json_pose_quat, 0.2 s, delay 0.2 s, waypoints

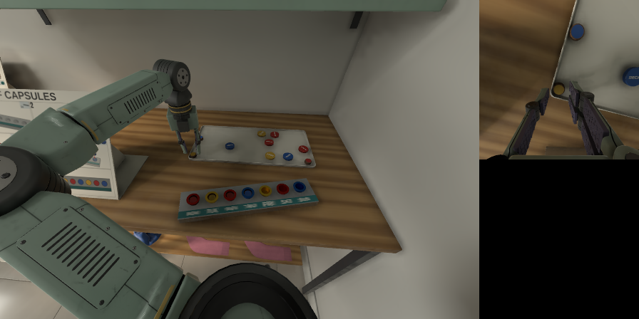R 685 230 847, 0 0 -100, 29 -96 0, 34. Base. Head 6 45. Camera 237 9 1248, 71 8 -70, 11 -99 0
{"arm": {"position": [0.685, 0.230, 0.847], "rotation": [0.002, 0.989, 0.148, 0.002], "gripper": 0.034}, "base": [0.000, 0.000, 0.000], "head": [0.106, 0.777]}

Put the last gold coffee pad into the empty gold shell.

{"arm": {"position": [0.686, 0.229, 0.833], "rotation": [0.002, 0.989, 0.147, 0.002]}, "head": [0.110, 0.771]}
